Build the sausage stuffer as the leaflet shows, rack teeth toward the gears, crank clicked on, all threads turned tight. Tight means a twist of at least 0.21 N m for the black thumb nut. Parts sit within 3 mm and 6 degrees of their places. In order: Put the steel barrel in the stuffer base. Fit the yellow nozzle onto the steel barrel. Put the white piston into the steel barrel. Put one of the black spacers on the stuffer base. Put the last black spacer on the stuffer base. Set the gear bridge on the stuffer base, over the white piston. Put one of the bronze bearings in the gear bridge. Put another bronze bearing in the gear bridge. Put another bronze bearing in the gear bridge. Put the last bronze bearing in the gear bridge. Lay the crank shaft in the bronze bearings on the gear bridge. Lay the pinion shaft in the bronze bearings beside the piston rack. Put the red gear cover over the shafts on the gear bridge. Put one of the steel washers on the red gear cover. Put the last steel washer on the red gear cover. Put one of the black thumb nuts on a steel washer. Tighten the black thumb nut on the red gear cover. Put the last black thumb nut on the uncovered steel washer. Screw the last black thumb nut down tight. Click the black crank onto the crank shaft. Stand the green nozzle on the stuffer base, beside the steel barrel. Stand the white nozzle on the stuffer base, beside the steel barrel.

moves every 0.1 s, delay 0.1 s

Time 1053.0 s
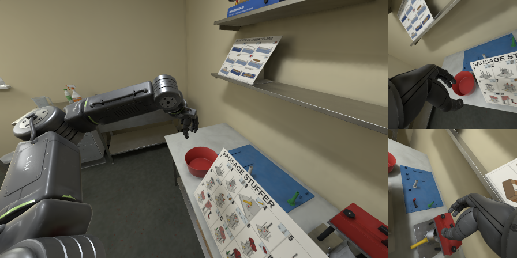C531 R612571291500600500550500587036t513515604i520563605m505564606r492534556l482533550e619540198 L495571358500600499450499413036t513485604i520436606m505436605r492466555l482467550e411545321 E530531

hold
R499500498 L499500498
R499503499e500504501 L499503499e501504501
R499509499e500509501 L499509499e501509501
R500516499e500516502 L500516499e501517501
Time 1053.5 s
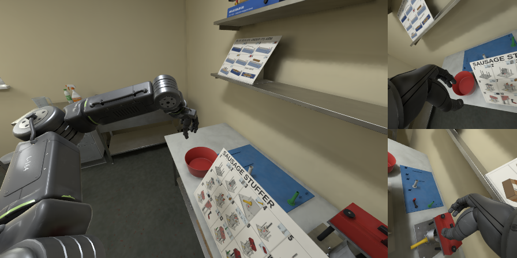C531 R611571291500600500550500587036t513515604i520563605m505564606r492534556l482533550e620540198 L495571358500600500450499413036t513485604i520436606m505436605r492466555l482467550e411545321 E530531

R500523499e500522501 L500523499e501522501
R500530499e500527501 L500530499e500527501
R499531499e500529501 L499531499e500528500
R499531499e500530501 L499531499e500530500
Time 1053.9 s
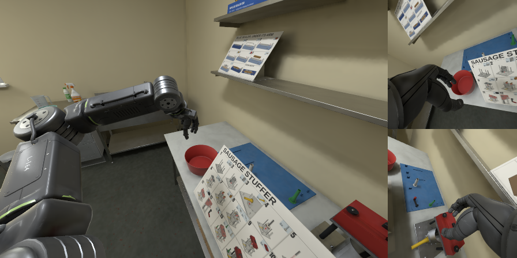C531 R612572291500600500550500587036t513515604i520563605m505564606r492534556l482533550e620540198 L495572358500600499450499413036t513485604i520436606m505436605r492466555l482467550e411546321 E530531

R499530499e500530501 L499530499e501530501
R499529499e500529501 L499529499e501530501
R499529499e500529501 L499529499e501529501
R499528499e500529501 L500528499e501529501
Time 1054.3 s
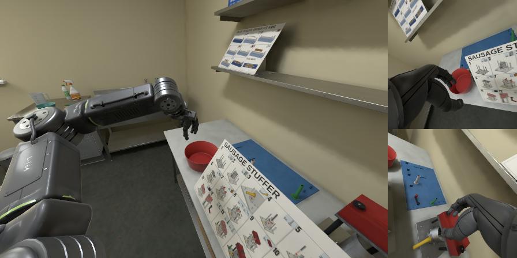C531 R612573291500600500550500587036t513515604i520563605m505564606r492534556l482533550e620541198 L495573358500600499450499413036t513485604i520436606m505436605r492466555l482467550e411546321 E530531

R499528499e500529501 L500528498e501529501
R499528498e500529501 L500528498e501529501
R500528498e500528501 L499528499e501528501
R500526499e500527501 L499526499e501527501
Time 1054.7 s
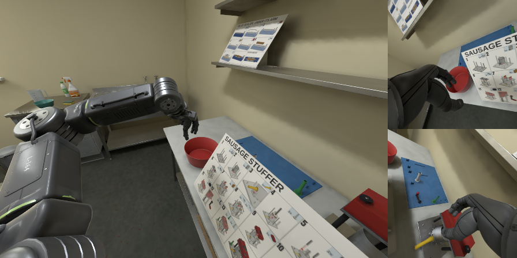C531 R611573291500600500550500587036t513515604i520563605m505564606r492534556l482533550e620541198 L495573358500600499450499413036t513485604i520436606m505436605r492466555l482467550e411546321 E530531

R499526499e500526501 L499526499e501527500
R499527499e500528501 L499527499e501528500
R499528499e500529501 L500528499e501529501
R500528499e500529501 L500527499e501528501
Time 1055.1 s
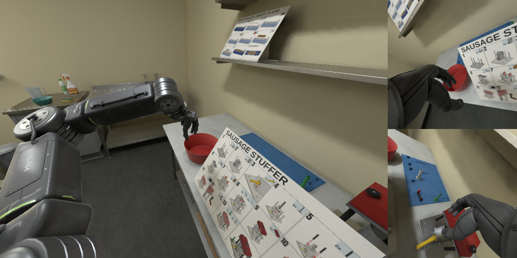C531 R612573291500600500550500587036t513515604i520563605m505564606r492534556l482533550e620541198 L495573358500600499450499413036t513485604i520436606m505436605r492466555l482467550e411546321 E530531

R500526499e500527501 L500526499e501527501
R500521499e500525502 L499521499e501525501
R499515499e499519502 L499515499e502520501
hold
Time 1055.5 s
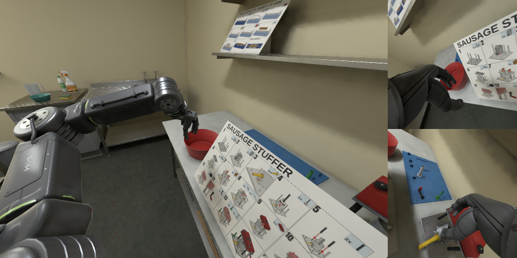C531 R612572291500600500550500587036t513515604i520563605m505564606r492534556l482533550e620541198 L495572358500600499450499413036t513485604i520436606m505436605r492466555l482467550e411546321 E530531

hold
hold
hold
R500508510501500501500
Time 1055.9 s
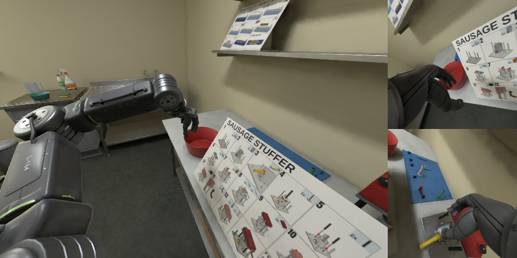C531 R611571291500600500550500587036t513515604i520563605m505564606r492534556l482533550e619540198 L495571358500600499450499413036t513485604i520436606m505436605r492466555l482467550e411545321 E530531

R500517523503499502500
R500527538504499502500
R499535549506498503500
R499540555507498503500
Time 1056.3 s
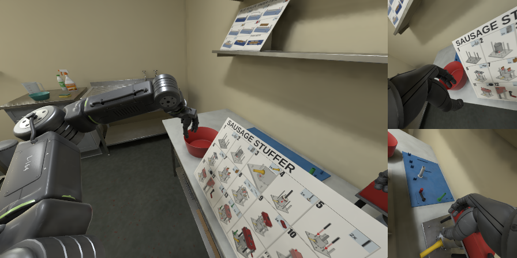C531 R612576299498600502549499587036t513515604i520564605m505564606r492534556l482533550e620540203 L495571358500600500450499413036t513485604i520436606m505436605r492466555l482467550e411545322 E530531

R499544557507498504500
R499547555507498504500e498513546
R499550553507498503500e496515546
R499554550507498503500e494520547
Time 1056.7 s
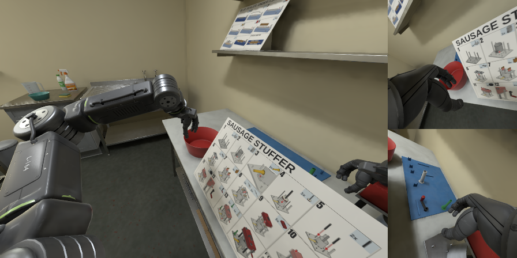C532 R612590318493599509548496588036t513515604i520564605m505564606r492534556l482533550e620542217 L495571358500600500450499413036t513485604i520436606m505436605r492466555l482467550e411545321 E530531

R499556548507498503500e493526544
R500559545506499503500e491531543
R499559544506499503500e488534543
R499560543506499502500e484537545 L500500498
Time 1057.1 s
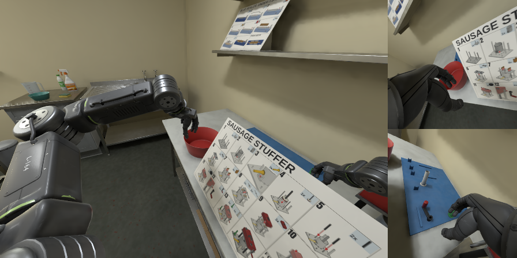C532 R612609334489598514546492588036t513515604i520564605m505564606r492534556l482533550e618550231 L495571358500600500450499413036t513485604i520436606m505436605r492466555l482467550e411545321 E530531

R499559541506499502500e481538543 Le501502501
R499553537506499502500e479536539
R500543530505499502500
R500528519
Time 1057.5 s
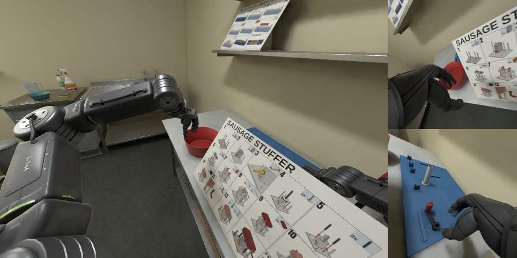C532 R611627347486597519545489589036t513515604i520564605m505564606r492534556l482533550e613561245 L495571358500600500450499413036t513485604i520436606m505436605r492466555l482467550e411545321 E530531

R500515509
hold
R500501500
hold
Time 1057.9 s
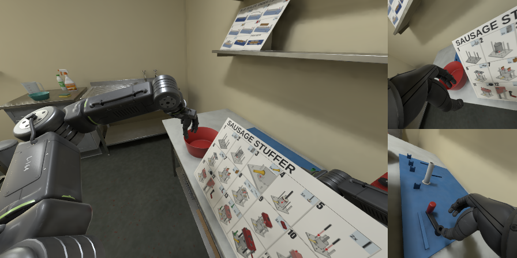C532 R611632351485597521545488589036t513515604i520564605m505564606r492534556l482533550e609566250 L495571358500600499450499413036t513485604i520436606m505436605r492466555l482467550e411545321 E530531

hold
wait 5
R499506499
R499513499
R498520499
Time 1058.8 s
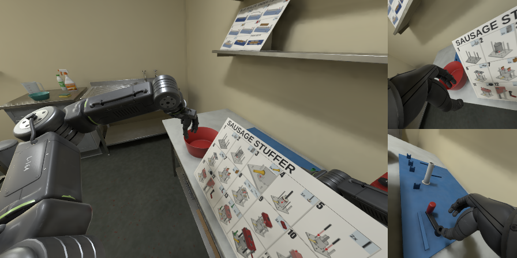C532 R612633351485597521545487588036t513515604i520564605m505564606r492534556l482533550e609566250 L495571358500600499450499413036t513485604i520436606m505436605r492466555l482467550e411545321 E530531

R498524498
R499525498
R499524498
R499519499
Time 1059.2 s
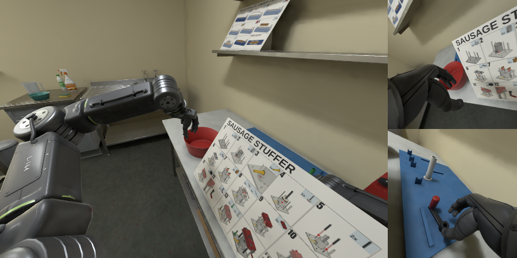C532 R611640351485597521545488588036t513515604i520564605m505564606r492534556l482533550e608571251 L495571358500600499450499413036t513485604i520436606m505436605r492466555l482467550e411545321 E530531

R499514499
R500508498
R500504498
hold
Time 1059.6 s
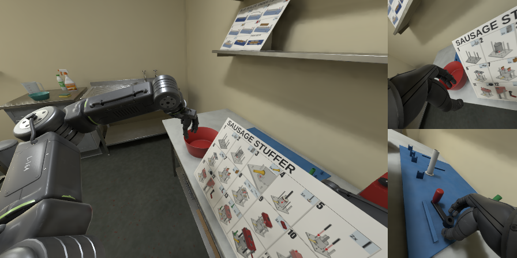C532 R611645351485597521545488589036t513515604i520564605m505564606r492534556l482533550e606574252 L495571358500600499450499413036t513485604i520436606m505436605r492466555l482467550e411545321 E530531

hold
hold
Rt500505500i500495500m500494499
hold
Rt500505500i500495500m500494500
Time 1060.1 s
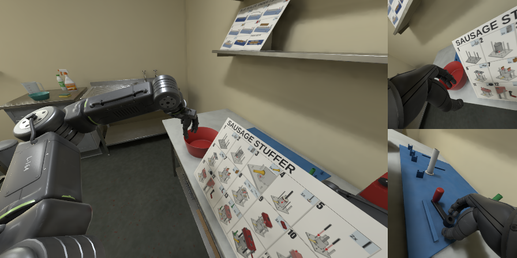C532 R611646351485597521545487588031t513517604i520561605m505561605r492534556l482533550e606575252 L495571358500600499450499413036t513485604i520436606m505436605r492466555l482467550e411545321 E530531

Rt500504500i500495500m500495500
Rt500504500i500495500m500495500
Rt500504500i500495500m500495500
Rt500504500i500495500m500495500
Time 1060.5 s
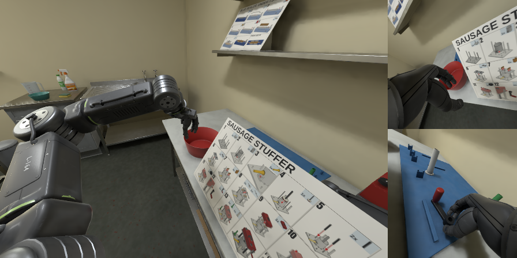C532 R611646351485597521545487588020t513522604i520555605m505554605r492534556l482533550e606575252 L495571358500600499450499413036t513485604i520436606m505436605r492466555l482467550e411545321 E530531

Rt500504500i500495500m500495500
Rt500499500m500500499
Rt501511497i499496498m500495497r500500499l501500499
Rt502521493i498492497m499491496r500500497l501500498
